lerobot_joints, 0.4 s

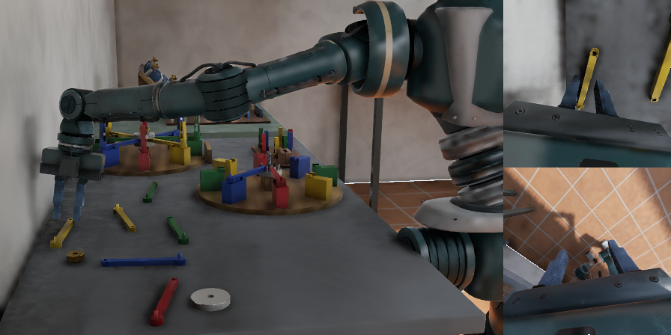R joints 96 46 -91 93 -86 93 -106, 499 -235 178, 1 0 -100, -46 -89 0, 69. L joints 116 118 -114 59 -111 79 122, 63 802 37, -11 16 -98, -8 -98 -15, 26. Torso joints 369. Base. Camera -1161 606 427, 96 -13 -24, -13 -99 0
{"right_j1.pos": 96.0, "right_j2.pos": 46.3, "right_j3.pos": -90.8, "right_j4.pos": 93.1, "right_j5.pos": -86.3, "right_j6.pos": 93.0, "right_j7.pos": -105.5, "right_grip.pos": 63, "left_j1.pos": 116.2, "left_j2.pos": 118.1, "left_j3.pos": -114.2, "left_j4.pos": 58.9, "left_j5.pos": -110.9, "left_j6.pos": 79.3, "left_j7.pos": 121.6, "left_grip.pos": 24, "t1.pos": 368.8, "forward.pos": 0.0, "left.pos": 0.0, "turn_left.pos": 0.0}

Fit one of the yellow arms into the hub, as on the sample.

{"right_j1.pos": 96.0, "right_j2.pos": 46.3, "right_j3.pos": -90.8, "right_j4.pos": 93.1, "right_j5.pos": -86.3, "right_j6.pos": 93.0, "right_j7.pos": -105.5, "right_grip.pos": 63, "left_j1.pos": 117.7, "left_j2.pos": 116.8, "left_j3.pos": -119.6, "left_j4.pos": 56.9, "left_j5.pos": -110.3, "left_j6.pos": 76.5, "left_j7.pos": 122.3, "left_grip.pos": 14, "t1.pos": 368.8, "forward.pos": 0.1, "left.pos": 0.1, "turn_left.pos": 0.0}
